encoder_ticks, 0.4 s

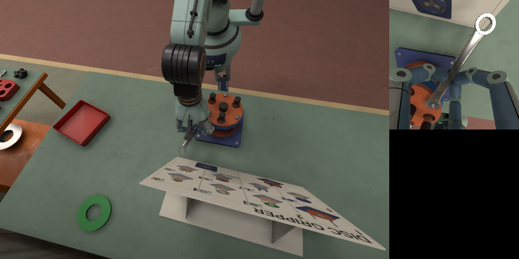R joints 11 30 83 6 57 109, 539 -90 109, 3 6 -100, -55 -83 -6, 7, tips 0 -18 134, 6 5 134, -6 6 133. Torso joints 224. Base. Camera 817 -82 614, -48 -1 -88, 1 100 -2
2173,2384,2996,2121,2695,3288,7,0,-18,134,6,5,134,-6,6,133,224,0,0,2048

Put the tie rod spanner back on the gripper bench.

2179,2401,2966,2121,2707,3308,0,0,-10,128,-4,-2,125,3,-2,125,224,0,0,2048
